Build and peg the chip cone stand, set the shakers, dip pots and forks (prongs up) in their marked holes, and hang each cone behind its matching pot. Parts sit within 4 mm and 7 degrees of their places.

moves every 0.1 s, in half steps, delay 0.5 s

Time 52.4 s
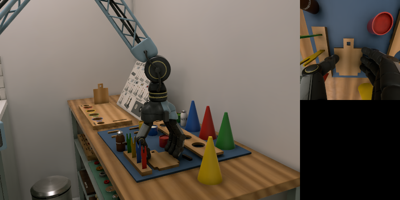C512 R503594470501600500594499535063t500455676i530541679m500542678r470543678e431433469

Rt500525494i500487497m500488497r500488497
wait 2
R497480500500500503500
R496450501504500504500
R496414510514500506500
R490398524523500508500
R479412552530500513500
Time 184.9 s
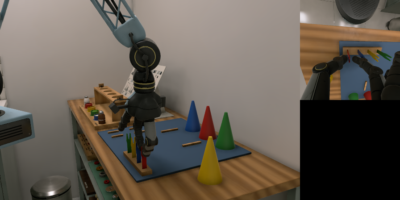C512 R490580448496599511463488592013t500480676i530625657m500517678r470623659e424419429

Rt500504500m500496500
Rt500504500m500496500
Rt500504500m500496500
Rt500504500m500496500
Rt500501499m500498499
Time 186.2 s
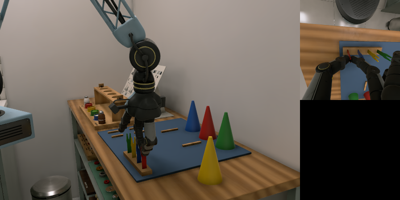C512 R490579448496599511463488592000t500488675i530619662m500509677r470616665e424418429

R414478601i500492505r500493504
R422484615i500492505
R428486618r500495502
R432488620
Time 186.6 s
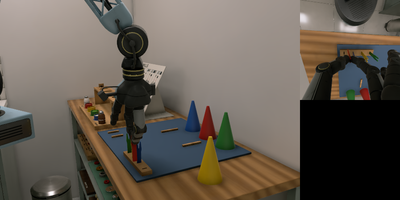C512 R477569452496599511463488592000t500488675i530610668m500509677r470609669e408410435

R435490625i500499500r500496502
R437490626r500495502
R441492628
R444492629i500497501
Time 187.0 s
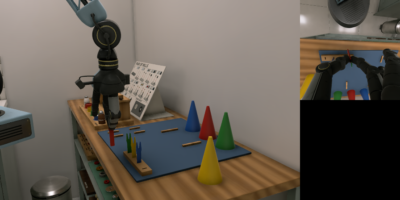C512 R462566472497599511463489592000t500488675i530602674m500509677r470602673e397406445

R447494626
R450494624e528506519
R453494618i500497501e538510519
R458496615
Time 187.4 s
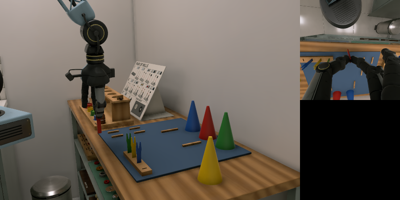C512 R448563498496599510463489592000t500488675i530599674m500509677r470596676e389403455

R460496613
R460496611
R462496607503502500500
R465498607
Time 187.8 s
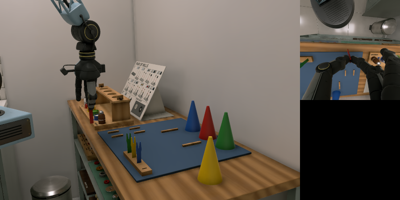C512 R437562525496599510463489592000t500488675i530597675m500509677r470594676e390404461

R466498608
R467498610
R465498614
R466498618
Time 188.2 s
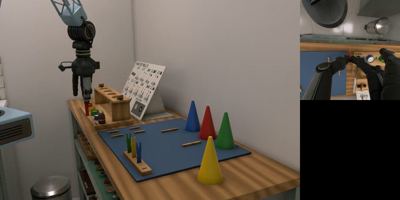C512 R427561551496599511463488592000t500488675i530595676m500509677r470594676e400407471

R468498624
R469498632503500500500
R471498635
R476500634
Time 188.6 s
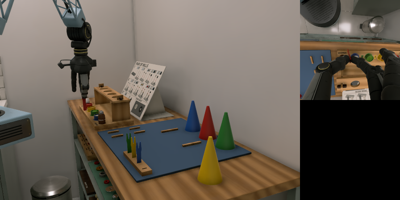C512 R420561572496599511464488592000t500488675i530594676m500509677r470594676e406411481

R484500632
R492502631e518562588
R501504614503502500500
R512504590
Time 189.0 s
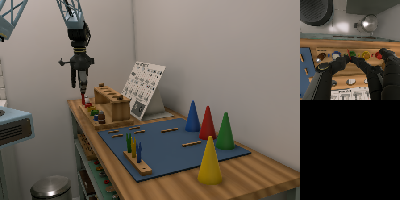C512 R412560603495599511464488592000t500488675i530594676m500509677r470594676e412421504

R518502562
R521502542
R516502523
hold
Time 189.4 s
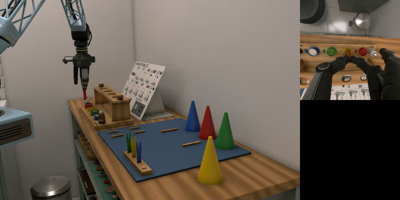C512 R410561631495599511464488593000t500488675i530594676m500509677r470594676e416434523

hold
hold
hold
hold
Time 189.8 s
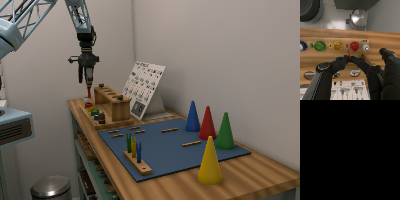C512 R414562641495599512464487593000t500488675i530594676m500509677r470594676e417441530

hold
hold
R493518495
R488538491
R484546492497500500500
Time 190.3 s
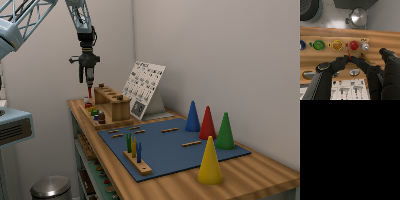C512 R414562641495599512464487593000t500488675i530594676m500509677r470594676e417441529

R485542494
R493536498
R504530502
R507520502
R504512502
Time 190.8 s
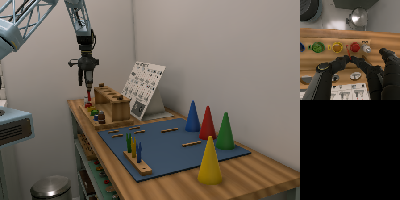C512 R412568640495599511465488593000t500488675i530594676m500509677r470594676e417442531

R503504500
hold
R500500500
hold
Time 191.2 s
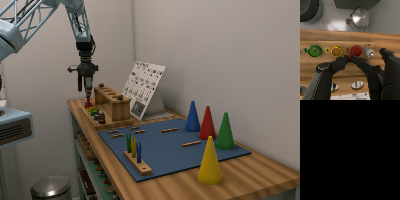C512 R411575640495599511464488593000t500488675i530594676m500509677r470594676e418445534

hold
hold
R501502502
R501506502
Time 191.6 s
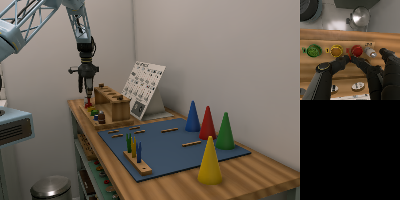C512 R412576640495599511464488593000t500488675i530594676m500509677r470594676e418445534

R503508500
R503508500
R500508500
R500510500
R499506498
hold
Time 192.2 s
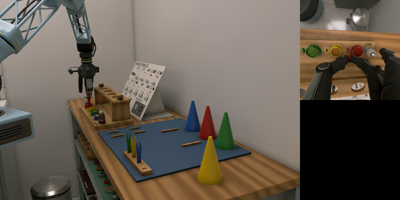C512 R412576640495599511464488593000t500488675i530594676m500509677r470594676e418446535

hold
hold
R500508500t500507497m500491496
R500514500t500502499m500497499
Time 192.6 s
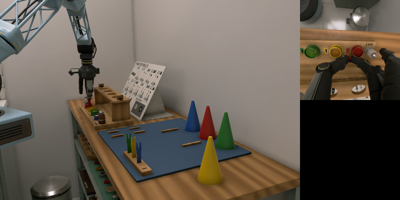C512 R412578640495599511464488593000t500488675i530594676m500509677r470594676e418447535

Rt500499500m500501500
R500502500
Rt500499500
Rt500499500m500500499
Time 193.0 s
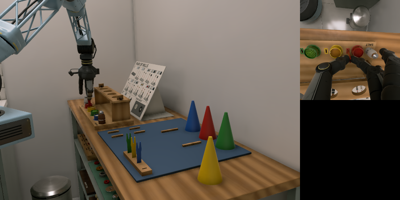C512 R412578640495599511464488593000t500488675i530594676m500509677r470594676e418447535

Rt500497500m500503500
Rt500496500m500504500
Ri500502499r500502499
Ri500515492m500503500r500515492
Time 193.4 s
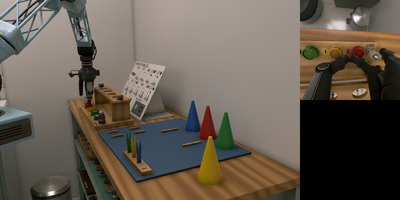C512 R412580640495599511464488593001t500486675i530594676m500511678r470594676e418448536

Ri500520489r500520489
Rt500499500i500520488r500520488
R500486500t500498500i500516489m500502500r500516489
R500460500i500511492r500511491
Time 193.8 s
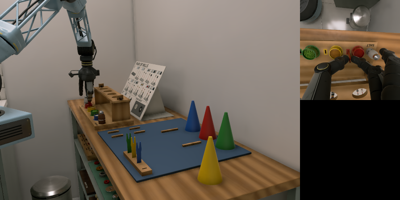C512 R412580640495599511464488593006t500484675i530594676m500513677r470594676e418448536

R510438477i500507494
R524434437r500502498
R541442404500498500500i500503497r500505496
R548456383r500505496e516436401
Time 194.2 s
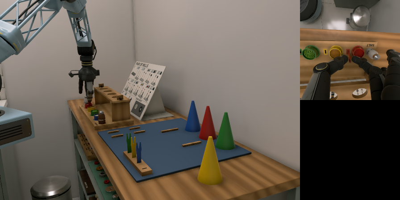C512 R412580640495599511464488593011t500482676i530615665m500516677r470615665e418447536

R549470375r500504496e515442399
R552480372
R554484371r500502498
R552488369r500504496
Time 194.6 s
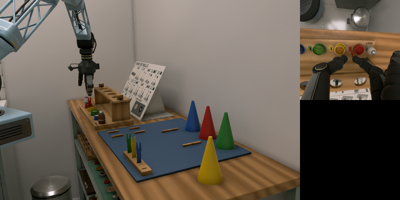C512 R415568632496599511464488593013t500481676i530622660m500517678r470620661e418436523

R552490369
R551492374
R550494376497498500500e470466430
R550496376r500502498e465470436
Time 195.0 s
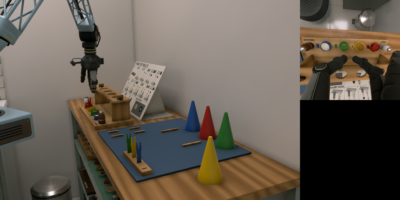C512 R425562609496599512464487592014t500480676i530622660m500517678r470622659e420426506

R550498376e459472445
R553500374r500504496e462476449
R552500372e469480448
R551500371
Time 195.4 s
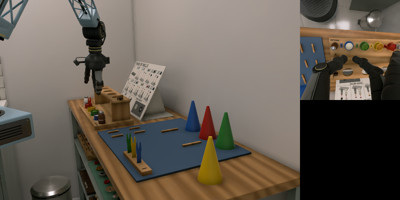C512 R437559578496599512464487592014t500480676i530622660m500517678r470622659e415415482

R554502371r500503497
R554506371
R554508371
R552510372498498501500
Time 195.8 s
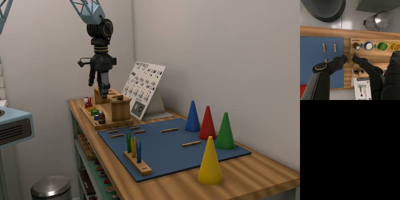C512 R448559551496599512463488592014t500480676i530622660m500517678r470621660e407409470

R553512374r500503497
R553516374
R548520380
R540524399r500503497
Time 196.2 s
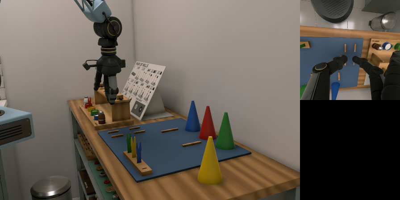C512 R460559522496599512463488592014t500480676i530622660m500517678r470621661e403407459

R532526424
R523530451r500503497
R513526474r500503497
R504514489r500503497
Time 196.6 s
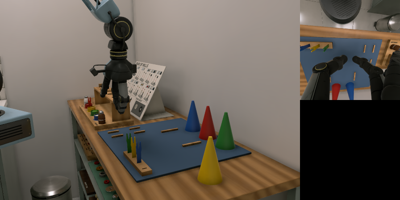C512 R471562495495599512462487592014t500480676i530622660m500517678r470619662e406408451

R500502497
R500498500499500498500
hold
R500506500r500506495
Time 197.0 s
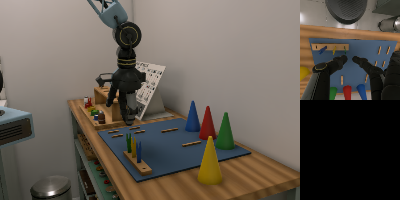C512 R477568480495599511462488592014t500480676i530622660m500517677r470618663e412410446

R500524500
R500538500
R500538500r500505496
R500530500r500505496
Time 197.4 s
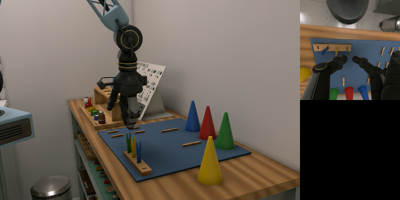C512 R477569479495599511462488592014t500480676i530622660m500517677r470616665e412410446

R497526500r500505496
R500520500r500504496
R500510500
Rr500503497
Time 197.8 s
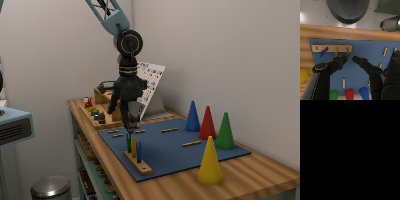C512 R477575479495599511462488592014t500480676i530622660m500517677r470618663e418413446

hold
Rr500503497
Rt500502500i500503497m500499500r500503497
Rt500504500m500496500
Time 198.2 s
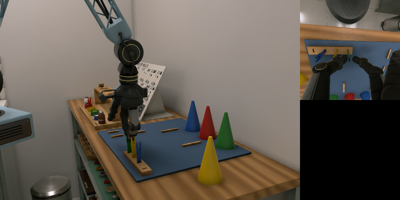C512 R477580479495599511462488592014t500480676i530622660m500517677r470622659e422415446

Rt500504500
Rt500504500i500503497m500496500
Rt500504500m500496500
Rt500504500m500496500
Rt500504500m500496500
Rt500504500m500496500
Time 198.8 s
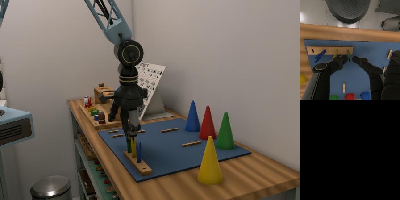C512 R477580479496599511462489592010t500482676i530621660m500515678r470621660e422415446

Rt500502499m500497498r500503497
Rt500505498i500500499m500491496r500500499
Rt500508496i500496503m500486493r500496503
Ri500493505r500494505
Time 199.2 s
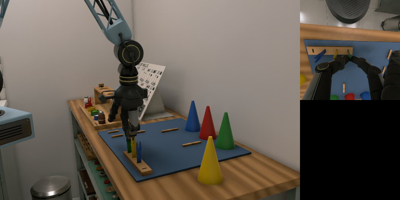C512 R477580479496599511462489592001t500487676i530621661m500511678r470621660e422415446

R500490500t500509496i500494504r500494504
R500468500i500497502r500496503
R495442509i500499500r500497502
R484422535r500495503
R474420564r500497502
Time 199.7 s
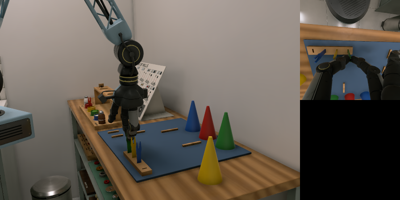C512 R477580479496599511462489592000t500488675i530615665m500510677r470615665e422415446

R465432591r500497502
R457450607r500496502
R455462617r500498501
R455470620r500498501
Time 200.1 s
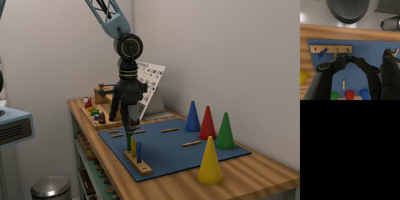C512 R476571481496599511462489592000t500488675i530604673m500510677r470610669e411410448

R455478620501502502500r500497501
R455484620e507504525
R454488623i500506496r500497502
R454490623r500495502
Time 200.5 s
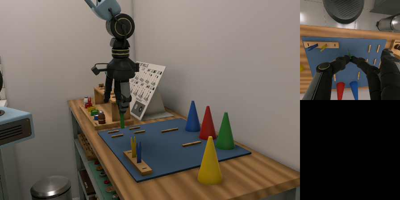C512 R469558501496599510462489592000t500488675i530602674m500510677r470604672e400406456

R451494622
R453496621r500498501
R455500620i500505497r500497501
R456504622
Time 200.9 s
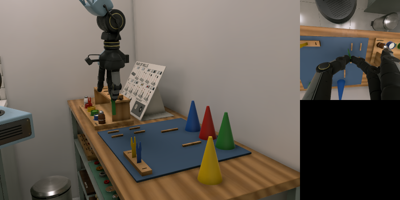C512 R459553527496599510463489592000t500488675i530602674m500510677r470601674e400406462

R454508623
R453510621
R455516617
R459522609503502500500
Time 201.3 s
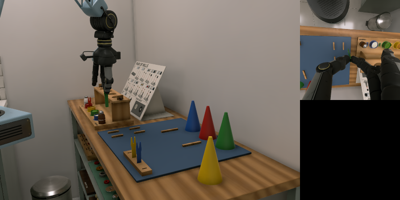C512 R449552554496599510463489592000t500488675i530603673m500510677r470597675e406409473

R467526590
R475526565
R485528540
R493526521
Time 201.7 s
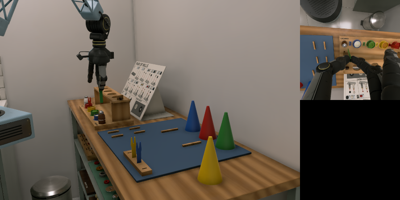C512 R438554580495599510463489592000t500488675i530608671m500510677r470594676e413416488

R498514507
hold
hold
hold
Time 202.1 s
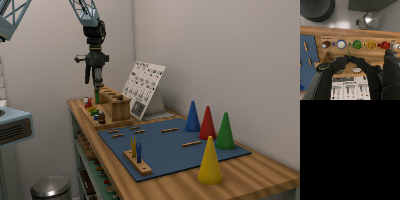C512 R431559598495599510464489593000t500488675i530608670m500510677r470594676e417422501

R493518495
R487536490
R484544490
R487542490
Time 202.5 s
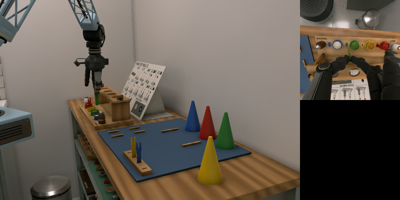C512 R431562600495599511464488592000t500488675i530608670m500510677r470594676e417423502

R493536495
R501528502
R505520503
R505512503
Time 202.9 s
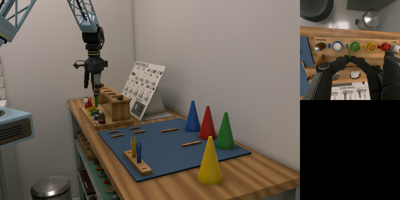C512 R429567598495599511464488592000t500488675i530608670m500510677r470594676e418424504

hold
hold
hold
R502504499499500498500
